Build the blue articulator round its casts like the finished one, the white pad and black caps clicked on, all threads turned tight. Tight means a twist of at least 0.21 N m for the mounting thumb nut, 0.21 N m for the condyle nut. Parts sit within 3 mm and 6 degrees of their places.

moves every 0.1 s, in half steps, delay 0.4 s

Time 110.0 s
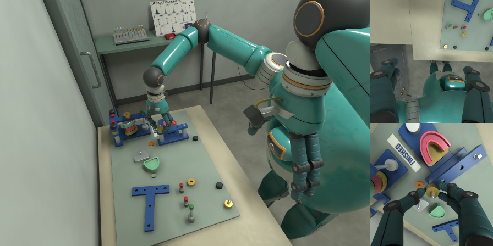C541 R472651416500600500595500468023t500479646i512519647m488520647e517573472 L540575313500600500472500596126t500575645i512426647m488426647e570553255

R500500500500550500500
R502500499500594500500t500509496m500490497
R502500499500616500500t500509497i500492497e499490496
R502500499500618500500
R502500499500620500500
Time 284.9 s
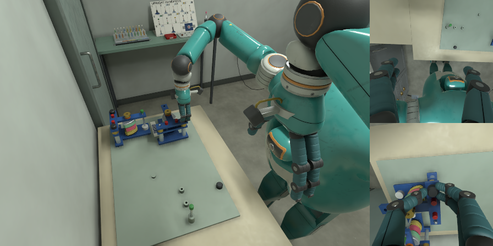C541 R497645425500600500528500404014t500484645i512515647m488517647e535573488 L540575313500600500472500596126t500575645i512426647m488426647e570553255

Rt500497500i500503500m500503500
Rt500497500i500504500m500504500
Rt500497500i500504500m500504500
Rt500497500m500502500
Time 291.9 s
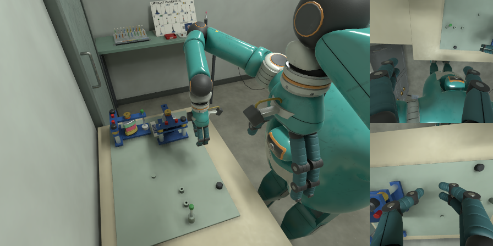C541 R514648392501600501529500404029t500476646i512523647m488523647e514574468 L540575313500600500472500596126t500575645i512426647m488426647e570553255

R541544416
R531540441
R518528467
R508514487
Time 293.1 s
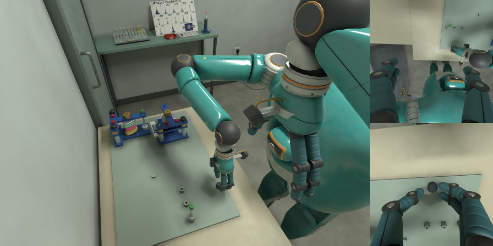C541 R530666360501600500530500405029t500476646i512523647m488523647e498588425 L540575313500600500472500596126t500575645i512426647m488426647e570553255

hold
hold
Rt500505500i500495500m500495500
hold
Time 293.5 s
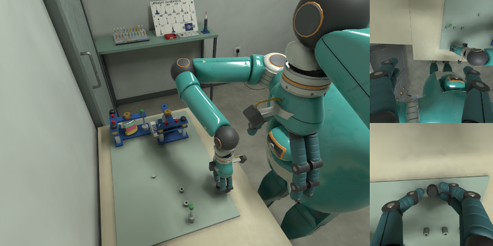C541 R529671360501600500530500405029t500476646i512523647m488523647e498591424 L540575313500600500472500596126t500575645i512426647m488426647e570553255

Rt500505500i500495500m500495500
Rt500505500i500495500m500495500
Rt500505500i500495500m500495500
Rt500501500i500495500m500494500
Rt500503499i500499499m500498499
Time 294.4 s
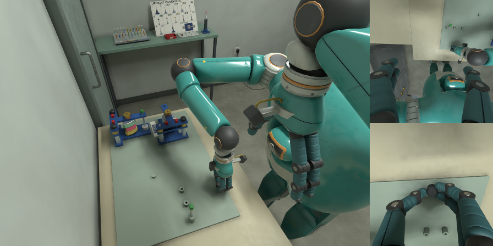C541 R529670360501600500530500405017t500482646i512516647m488516647e498591424 L540575313500600500472500596126t500575645i512426647m488426647e570553255

R495472506
R479458522e503462535
R453458548i500492497
R435460567
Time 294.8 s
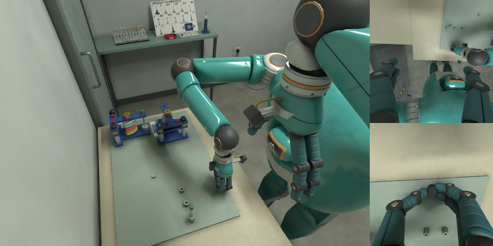C541 R529670360501600500530500405015t500484645i512516646m488516647e498591424 L540575313500600500472500596126t500575645i512426647m488426647e570553255

R426458575
R424458576
R425458574
R423458575503498500500e537470579
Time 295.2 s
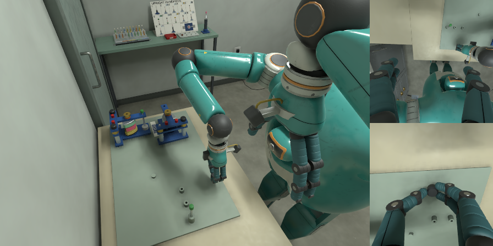C541 R522662367500600500530500405015t500484645i512515647m488516647e499585432 L540575313500600500472500596126t500575645i512426647m488426647e570553255

R426458575e538470566
R426458575
R426458575500500500500
R426456575
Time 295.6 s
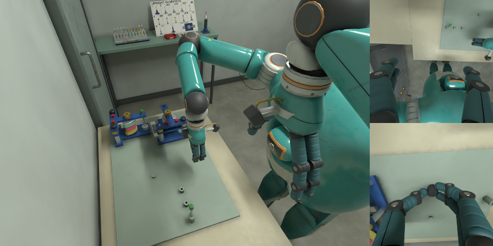C541 R506653383501600500530499405014t500484645i512515646m488516647e505579454 L540575313500600500472500596126t500575645i512426647m488426647e570553255

R426458575
R428464574
R428472571
R443494558
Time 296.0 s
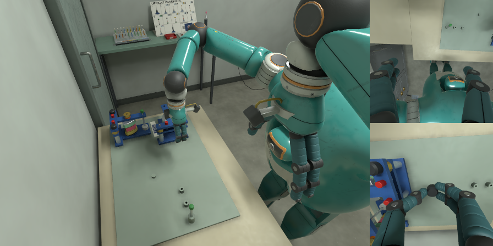C541 R490644399500600500531499405014t500484645i512515646m488516647e513574467 L540575313500600500472500596126t500575645i512426647m488426647e570553255

R466522532
R487532512
Re499498498
R500504500
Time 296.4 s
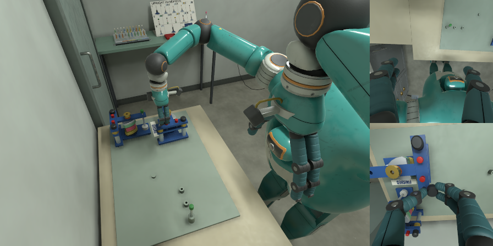C541 R475637414500600500531500405014t500484645i512515646m488516647e519573474 L540575313500600500472500596126t500575645i512426647m488426647e570553255

hold
hold
R502506499
R502512499
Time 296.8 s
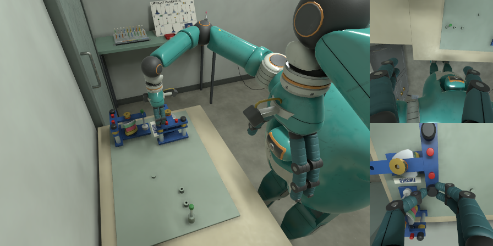C541 R472642417500600500531500405014t500484645i512515646m488516647e519574475 L540575313500600500472500596126t500575645i512426647m488426647e570553255

R500516500
R500516500
R500510500
hold
hold
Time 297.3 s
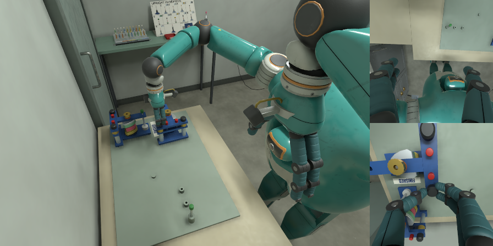C541 R472643417500600500531500405014t500484645i512515646m488516647e519574475 L540575313500600500472500596126t500575645i512426647m488426647e570553255

Rt500505498i500496498m500495498
Rt500501500i500499500m500499500
Rt500498500i500502500m500502500
Rt500497500i500503500m500503500
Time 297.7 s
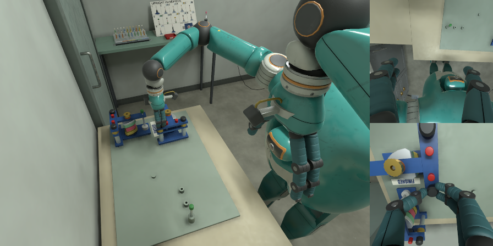C541 R472645417500600500531500405014t500484645i512515646m488516647e518575475 L540575313500600500472500596126t500575645i512426647m488426647e570553255

Rt500497500i500504500m500504500
Rt500497500i500504500m500504500
hold
Rt500498500i500502500
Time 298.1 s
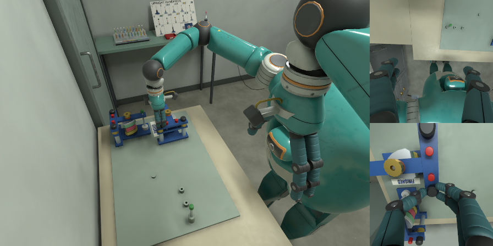C541 R472645417500600500531500405017t500482645i512516647m488517647e518575475 L540575313500600500472500596126t500575645i512426647m488426647e570553255

hold
hold
hold
R499498498
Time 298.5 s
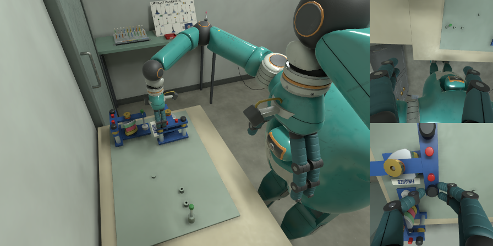C541 R472645417500600500531500405025t500479645i512520647m488521647e518575475 L540575313500600500472500596126t500575645i512426647m488426647e570553255

R500488497
R503474493
R507474483
R511490470
R509506469
R504516482
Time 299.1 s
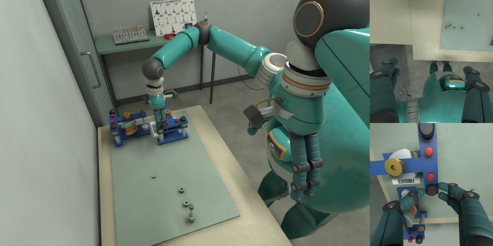C541 R472643417500600500531500405026t500478645i512521647m488522647e518575474 L540575313500600500472500596126t500575645i512426647m488426647e570553255

R500522497
R500528500
R500532500499498498500t500499501
hold
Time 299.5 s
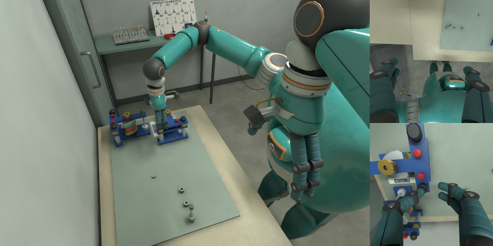C541 R474642411500600500531500405026t500478645i512521647m488522647e517574472 L540575313500600500472500596126t500575645i512426647m488426647e570553255

hold
Rt500498503
hold
R499520498
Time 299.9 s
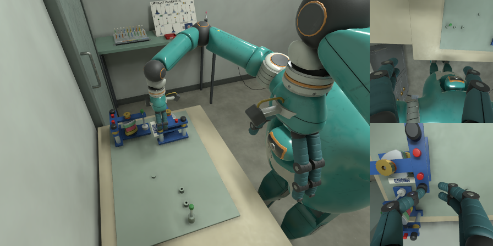C541 R474642412498600501531502405026t500479644i512521647m488522647e516575472 L540575313500600500472500596126t500575645i512426647m488426647e570553255

R499504498
R499494506t500498503
R494488519t500498502
R493492527
R493506527t500501499
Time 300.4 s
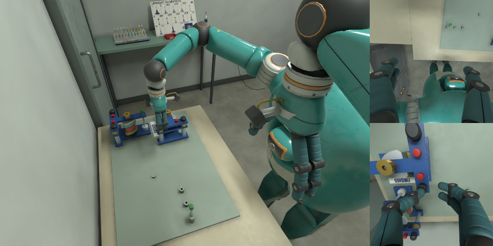C541 R474642411499600502531502405026t500478645i512521647m488522647e516575471 L540575313500600500472500596126t500575645i512426647m488426647e570553255

R494520519
R497528510t500501498
R498524501
R500512500
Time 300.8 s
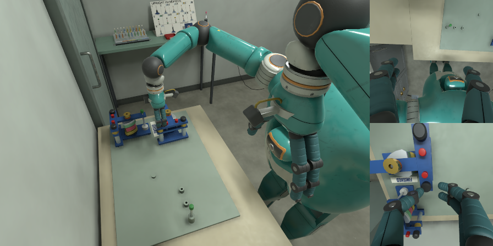C541 R473640414500600500531500405028t500476647i512521647m488522647e518575474 L540575313500600500472500596126t500575645i512426647m488426647e570553255

hold
hold
Rt500504500i500495500m500494499
hold
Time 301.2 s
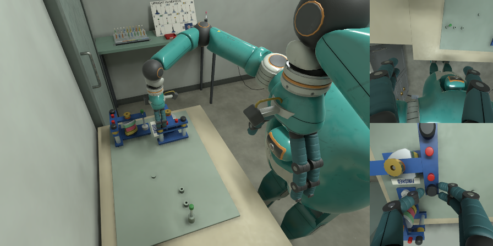C541 R472645417500600500531500405027t500477646i512521647m488522647e518576475 L540575313500600500472500596126t500575645i512426647m488426647e570553255

Rt500504500i500495500m500494500
Rt500504500i500495500m500495500
Rt500504500i500495500m500501500
Rt500499500i500495500m500501500
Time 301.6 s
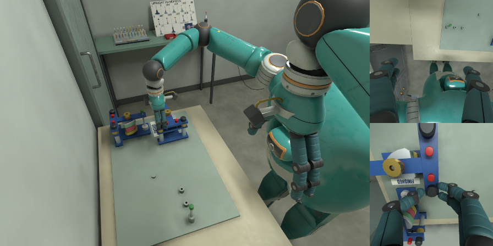C541 R472645417500600500531500405023t500479645i512519647m488520647e518576475 L540575313500600500472500596126t500575645i512426647m488426647e570553255

Rt500503499i500498499m500496499
Rt500507497i500495498m500492498
Rt500508497
Rt500509497i500494498
Rt500509497m500493498
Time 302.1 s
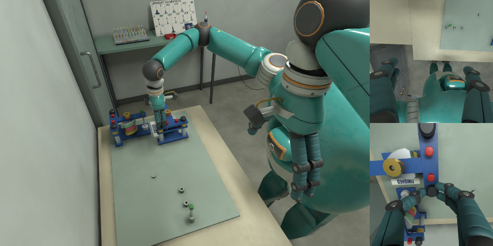C541 R472645417500600500531500405018t500481646i512515647m488517647e518576475 L540575313500600500472500596126t500575645i512426647m488426647e570553255

R500496500e500490497
R500494500i500493497m500492497
R500492500t500510496
hold
hold
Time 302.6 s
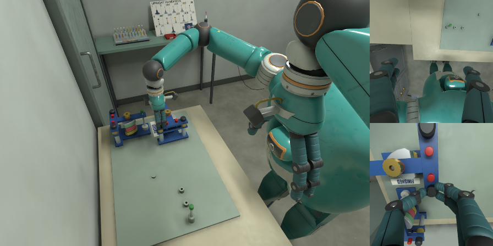C541 R472645417500600500531500405015t500482645i512514647m488515647e518576475 L540575313500600500472500596126t500575645i512426647m488426647e570553255

hold
R500502500t500505498i500497499m500496499
R500504500t500500501i500499500m500499500
Rt500498500i500502500m500502500
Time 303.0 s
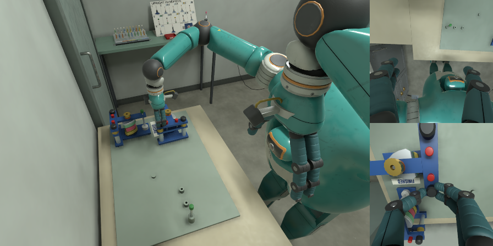C541 R472644417500600500531500405015t500482645i512514646m488515646e519575475 L540575313500600500472500596126t500575645i512426647m488426647e570553255

R500496500t500497500i500503500m500503500
R502476499t500497499i500504499m500504499
R505458489m500503500
R514460458t500499500i500505500m500504500
R526476423
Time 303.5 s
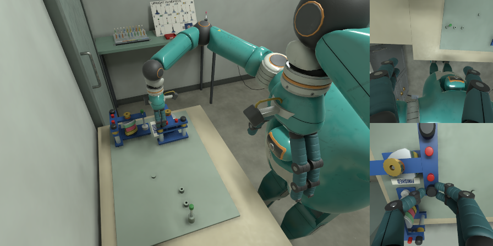C541 R472645417500600500531500405018t500480646i512515647m488516647e519575475 L540575313500600500472500596126t500575645i512426647m488426647e570553255

R533494398m500502500
R536506388e458498434
R538510384e457498423
R538510384e459498416
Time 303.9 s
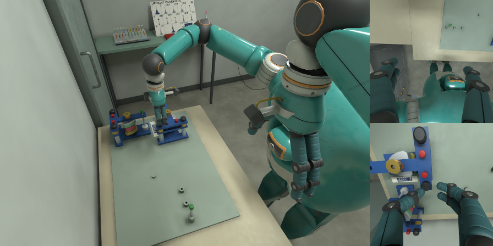C541 R474637411500600500531500405025t500478645i512519646m488520647e518573473 L540575314500600500472500596126t500575645i512426647m488426647e570553255

R537510387t500499500
R537510387500498500500
R536508386
R538510384
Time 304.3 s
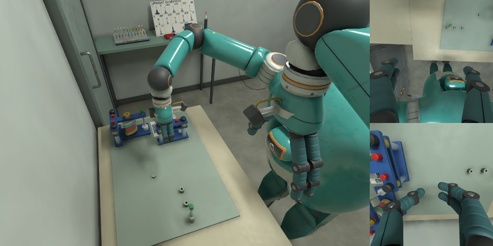C541 R482638387500600500531500405026t500478645i512521646m488521647e509573459 L540575313500600500472500596126t500575645i512426647m488426647e570553255

R537510387e488504398
R540510388497500500500e496502395
R538510389e503506394
R536510393e510510397
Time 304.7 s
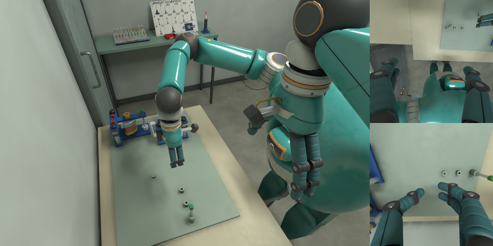C541 R489640363500600501532501405027t500477645i512521646m488521647e501574438 L540575313500600500472500596126t500575645i512426647m488426647e570553255

R529516417500498500500e513512419
R519520447
R509516474
hold
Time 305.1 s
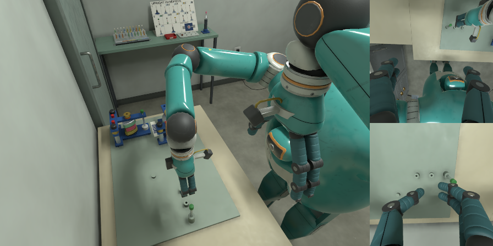C541 R497643339500600500532501405027t500477645i512521646m488522647e500575415 L540575313500600500472500596126t500575645i512426647m488426647e570553255

hold
hold
R498518501t500504500i500497500m500496500
R497534500t500503500i500499500m500498500
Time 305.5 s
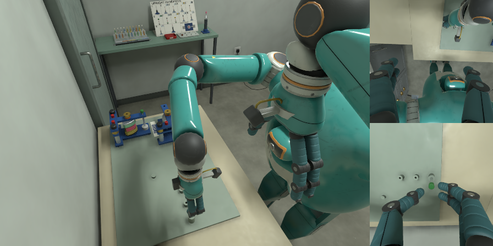C541 R501646328499600501533501406027t500477645i512521646m488522647e502578402 L540575313500600500472500596126t500575645i512426647m488426647e570553255

R498528501t500506498i500496499m500495499
R498508501498500501500t500501500i500499500m500499500
Rt500504499i500497499m500496499
R500500500t500500501i500499501m500500501
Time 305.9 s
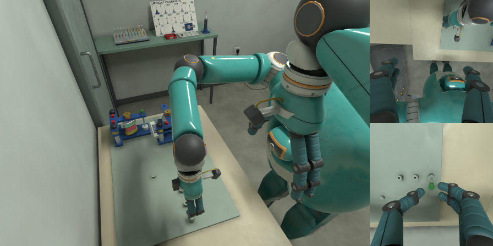C541 R501648329499600501533501406024t500479645i512520646m488520647e502579402 L540575313500600500472500596126t500575645i512426647m488426647e570552255

Rt500504502i500497501m500499500
Rt500507499i500493498
Rt500509498i500492497
Rt500510497i500492497
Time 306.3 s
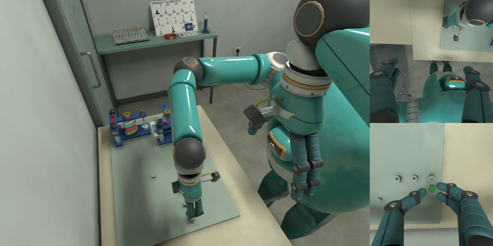C541 R500651329499600500533500406018t500482645i512518646m488517646e502581403 L540575313500600500472500596126t500575645i512426647m488426647e570553255

Rt500509497i500492497
Rt500509497
hold
hold
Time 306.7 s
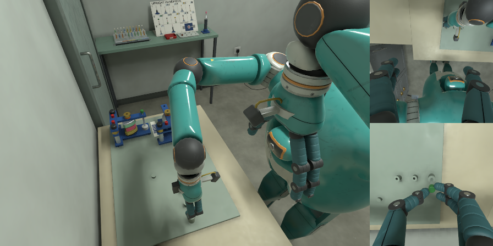C541 R500651329499600500533500406010t500488645i512513645m488517646e502581402 L540575313500600500472500596126t500575645i512426647m488426647e570553255

hold
Ri500491496
hold
hold
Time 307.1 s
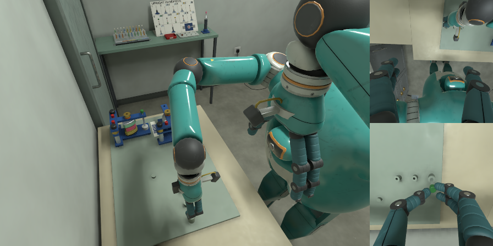C541 R500651329499600500533500406007t500491644i512514645m488517646e502581402 L540575313500600500472500596126t500575645i512426647m488426647e570553255

R500480500
R501460502
R499448506
R496448518
R486456552500502500500e494470553
R474464590500504500500e490472589
R469470611500506500500e493478611
